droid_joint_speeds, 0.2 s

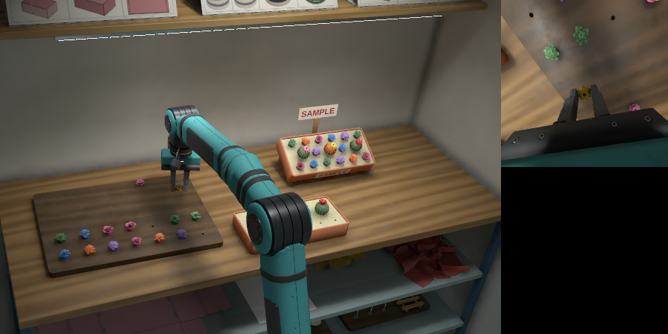R joints -14 18 81 0 80 19, 817 189 82, 0 1 -100, 8 100 1, 24. Base. Camera -756 440 1190, 81 -24 -54, -22 -97 10

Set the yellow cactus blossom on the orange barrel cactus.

[0.24, -0.23, 0.23, 0.00, 0.00, -0.24, 0.80, 0.000, 0.000, 0.00]
